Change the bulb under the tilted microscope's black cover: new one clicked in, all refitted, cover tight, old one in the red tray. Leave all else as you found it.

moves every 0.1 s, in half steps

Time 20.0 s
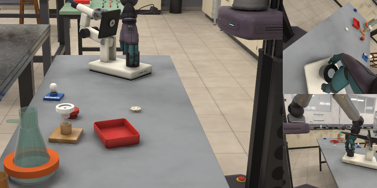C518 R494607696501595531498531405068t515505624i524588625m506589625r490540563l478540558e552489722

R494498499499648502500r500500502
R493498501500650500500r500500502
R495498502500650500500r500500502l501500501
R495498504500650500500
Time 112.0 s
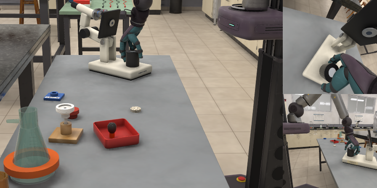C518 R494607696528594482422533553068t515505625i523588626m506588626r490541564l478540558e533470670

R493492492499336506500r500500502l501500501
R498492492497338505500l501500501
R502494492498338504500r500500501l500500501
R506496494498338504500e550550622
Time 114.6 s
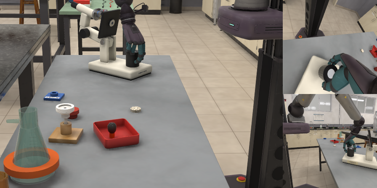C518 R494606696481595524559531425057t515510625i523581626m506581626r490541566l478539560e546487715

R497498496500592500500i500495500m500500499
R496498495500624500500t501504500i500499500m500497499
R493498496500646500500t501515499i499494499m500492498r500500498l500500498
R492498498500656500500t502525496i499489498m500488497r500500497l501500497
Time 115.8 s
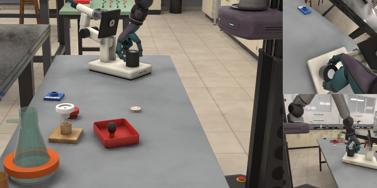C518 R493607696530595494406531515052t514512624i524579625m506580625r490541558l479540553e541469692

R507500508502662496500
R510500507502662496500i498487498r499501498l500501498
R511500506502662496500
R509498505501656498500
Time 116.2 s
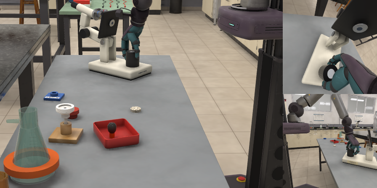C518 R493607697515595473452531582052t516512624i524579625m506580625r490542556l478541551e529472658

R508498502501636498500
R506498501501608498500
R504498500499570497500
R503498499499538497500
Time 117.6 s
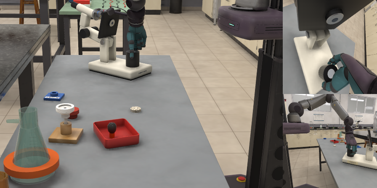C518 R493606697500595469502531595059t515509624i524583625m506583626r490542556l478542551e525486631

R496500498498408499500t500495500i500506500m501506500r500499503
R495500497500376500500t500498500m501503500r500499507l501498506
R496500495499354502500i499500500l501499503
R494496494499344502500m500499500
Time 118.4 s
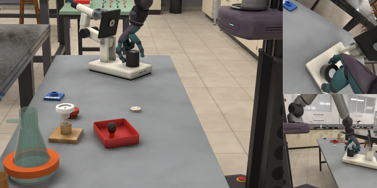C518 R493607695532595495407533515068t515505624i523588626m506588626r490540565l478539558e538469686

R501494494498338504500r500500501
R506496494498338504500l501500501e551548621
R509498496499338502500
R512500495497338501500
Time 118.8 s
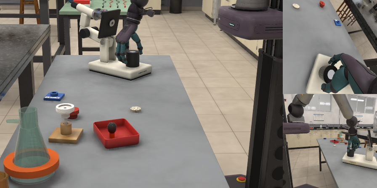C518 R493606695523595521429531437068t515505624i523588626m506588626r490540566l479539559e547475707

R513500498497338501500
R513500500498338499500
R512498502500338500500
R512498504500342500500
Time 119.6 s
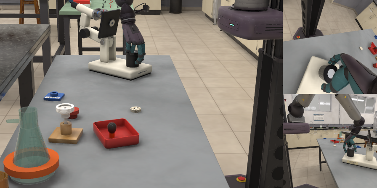C518 R494606696480595524560531426068t515505624i523588626m506588626r490540566l479539559e546487715

R503500499
hold
hold
hold
Rt500505500i500496500m500495500
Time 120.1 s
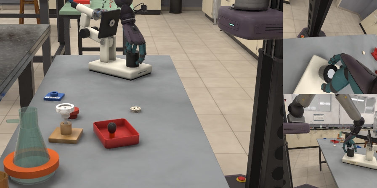C518 R494607696479595523564531430068t515505624i523588626m506588626r490540566l479539559e545487715

R503498499500502500500
R503498499500504500500i500496500m500495500
R503498499500508500500t500504500i500496500m500495500
R501498498500526500500t500504500i500496500m500495500
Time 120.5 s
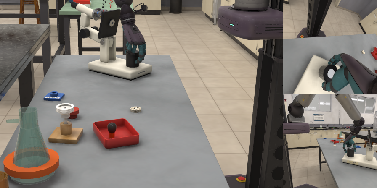C518 R494606696479595523563531429058t515510624i523583626m506582626r490540566l479539559e545487715

R499498497500552500500t500499500i500495500m500499500
R497498496500588500500i500495500
R496498495500616500500t501505500i500498500m500496499
R493498496500636500500t501516499i499494499m500491498r500500498l500500498
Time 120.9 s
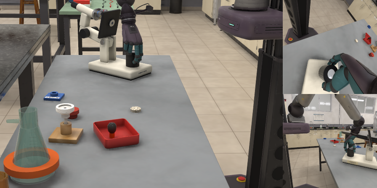C518 R494606696490595529533531411057t515509624i524580626m506581626r490540566l479539559e546485715

R492498498500646500500t502526496i499489498m499487497r500500497
R492498498499650502500t502527496i499487498m499487497l501500497
R493498501499652502500t501527495i499486498m500485497r500500497
R493498501502652501500r500500497l501500498
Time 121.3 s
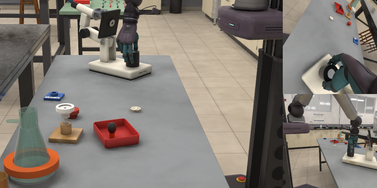C518 R493607696514595527459531414052t515512624i524579625m506580625r490540563l479539556e548480712

R494498503502652501500r500500497l500500498
R495498504503652499500r500500497l500500498
R496498507501652498500
R500500509501652498500t503527495r500501497l500501498
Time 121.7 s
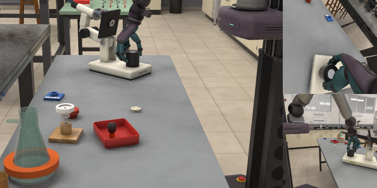C518 R493607696529595508409531472052t513512624i525579625m506580625r490540559l479539554e544472700

R501500510501652498500
R504500509504652497500
R507500508502652496500i498487498r500501498l500501498
R508500507502650496500
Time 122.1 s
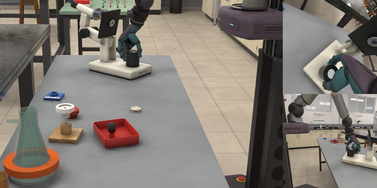C518 R493607696526595484418531547052t514512624i525579625m506580625r490541557l479541552e534469676

R509500505501646498500
R507498504501628498500r499502499l500501500
R506498501501602498500
R504498500501566498500
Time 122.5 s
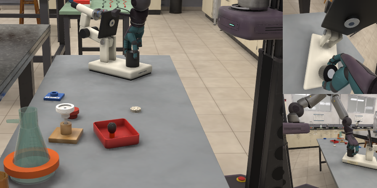C518 R493607697509595471469530590052t515512624i525579625m506580626r490543556l478542551e527478643

hold
R502498501
hold
hold
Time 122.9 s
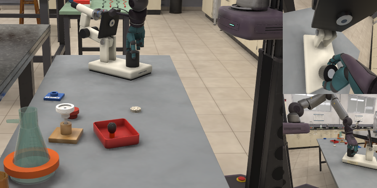C518 R493607697505595471483530594052t515513624i524579625m506580626r490543556l478542551e526482636

hold
Rt502520497i498490498m500489497
R502498501498498499500t501507500i499497500m500496500
Rt500499500i500501500m500501500
R502498501498492499500t500497500i500503500m500503500
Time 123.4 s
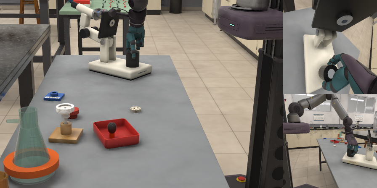C518 R493607697505595471483530594055t515511624i524580625m506581626r490543556l478542551e526482636

R500500500498474499500t500496500i500505500m500505500
R499500497498448499500t500493500i500508500m500508500r500498504l501498503
R499502497498414499500t500495500i500506500m500506500l500499503
R497500496497384501500t500498500m500502499r500498507l500499504
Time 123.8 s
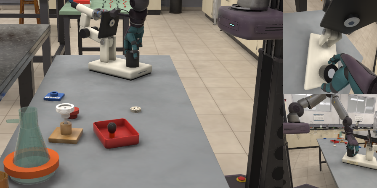C518 R493607696513595472463531587069t515505624i524588625m506589626r490541559l478541553e527477645

R496498495497362501500i499500500r500500504l500499502
R492494493498352504500r500500504l501498504
R493492492500348504500
R493490492500348504500r500500502l501499503
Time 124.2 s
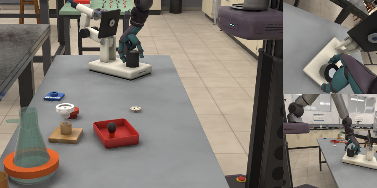C518 R493608696529594484418533546068t515505624i524588625m506588625r490541564l478539557e535469678

R498492492500348504500r500500502
R499494493498348504500e561532643
R506496494498348504500r500499501
R507498495497348501500
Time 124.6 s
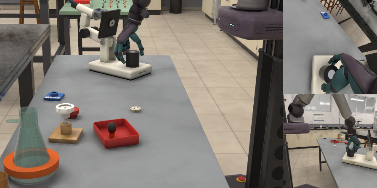C518 R493607695529595513413532462068t515505624i523588625m506588625r490541566l479539559e544472701

R509498496497348501500
R510500499497348501500
R512498499499348502500
R511498501499350502500
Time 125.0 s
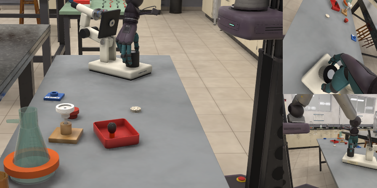C518 R493607696510595529469531410068t515505624i523588625m506588625r490540566l479539559e548481713

R511498501500350500500
R510500503500354500500
R510500503498372499500
R507498504498398499500
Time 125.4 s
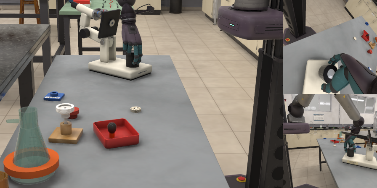C518 R494607696486595528542531415068t515505624i523588625m506588625r490540566l479539559e547486716

R505498503500434500500
hold
hold
hold
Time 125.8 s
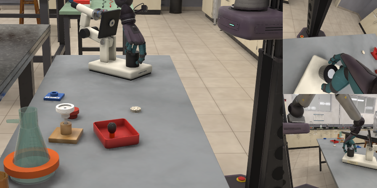C518 R494607696479595523564531430068t515505624i523588625m506588625r490540566l479539559e545488715

hold
hold
Rt500505500i500495500m500495500
R501498498500502500500
R501498498500504500500t500505500i500495500m500495500
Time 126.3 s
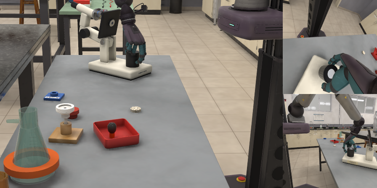C518 R494607696479595523564531430061t515508624i523584625m506584625r490540566l479539559e545488715

R501498498500508500500t500505500i500495500m500495500
R501500498500528500500i500495500m500495500
R499500497500554500500t500499500i500495500m500500501
R497500496500592500500t501506500i500498500m500498500
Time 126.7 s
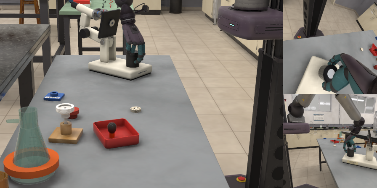C518 R494607696482595525555531423056t514510624i524580625m506581625r490540566l479539559e546487715

R496498495500624500500t502519498i499493499m500492498r500500498l500501498
R493498496500646500500t503531494i499487498m499486496r500500497l501500497
R493498496500656500500t503532493i498485498m499485496r500500497l501501497
R492498498500660500500t503533493i498483497m500483496r500500497l501501497
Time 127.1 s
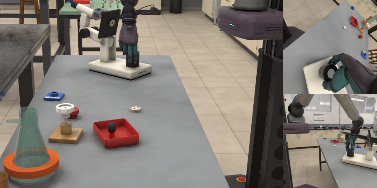C518 R493607696503595531492531405052t515513624i524580625m506580625r490540563l479539556e548483715

R493498501502662501500r500500497
R495498502502662501500r500500497l500500498
R495498504502662501500r500500497l500500498
R497498505502662501500
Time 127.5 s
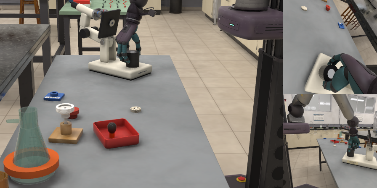C518 R493607696526595517422531445052t514513624i524579625m506580625r490540560l479540554e547475707

R499498506503662499500r500501497l500501498
R501500507503662499500
R502500508504662497500
R505500507502660496500
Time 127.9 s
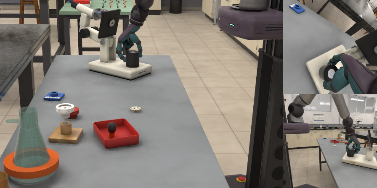C518 R493607696529595491408531525052t513513624i524579625m506580625r490541557l478541552e538469686

R507500508502654496500t505532492r500501499l500501499
R508500507501640498500e435556262
R507498504503624499500e452574283
R504498502501598498500t503533493r499502499
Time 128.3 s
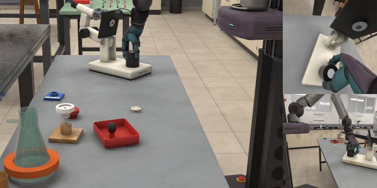C518 R493607697514595473453531582052t516513624i524579625m506580625r490542556l478542551e528474652

R502496501501576498500
R502498501499548497500
R502498501
hold
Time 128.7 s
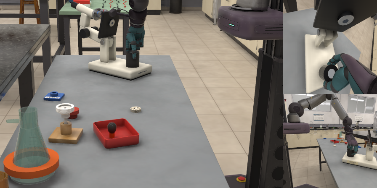C518 R493607697505595471482530594051t512513624i524579625m507580625r490543556l478542551e526482636

Rt509532493
hold
R502498501498502499500
hold
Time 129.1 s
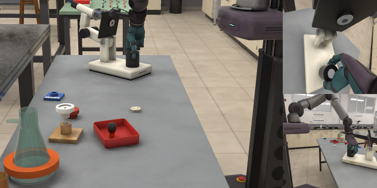C518 R493607697505595471483530594052t513513624i524579625m507580625r490543556l478542551e526483636

R502498501498504499500
R502498501498514499500
R504498502498526499500
R504498502498526499500t509532493
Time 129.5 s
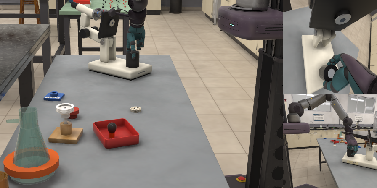C518 R493607697503595470490530595052t513513624i524579625m507580625r490543556l478542551e526484634

hold
hold
hold
Rt510533493
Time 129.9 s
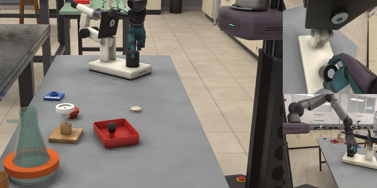C518 R493607697501595470494530595052t513513624i524579625m507580625r490543556l478542551e525485632

hold
R502498501498504499500
R502498501498514499500
R502498501498526499500
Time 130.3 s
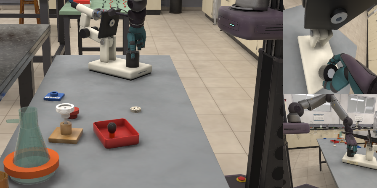C518 R493607697500596470497530595051t514513624i525579625m507580625r490543556l478542551e525486631

R502498501498526499500
hold
R504498502496512498500t513532492i496483497m498482495
hold
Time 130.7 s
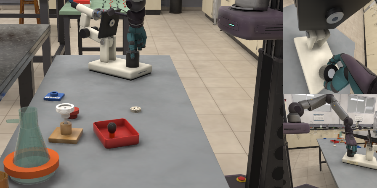C518 R493607697498595470505530595051t511514624i525579625m507581625r490543556l478542551e525488629

hold
R504498502t516532492
Rt513526495i497486498m499485497
Rt505510499i499495499m500494499
Rt500499500i500501500m500501500
Rt500497500i500503500m500503500
Rt501496500i499505500m500505500
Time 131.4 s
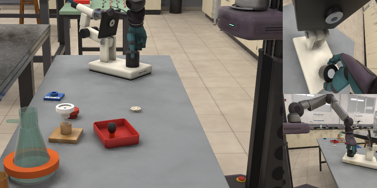C518 R493607697498595470507530595057t510511624i525582625m507583625r490543556l478542551e525488629

Rt503485500i499515500m500515500r500499502l500499501
R502498501t504482500i499517500m499515500r500498506l501498506
R502480501t503488500i499512500m499510500r500499504l500498504
R502458501t502497500i499504500r501497504l501498504
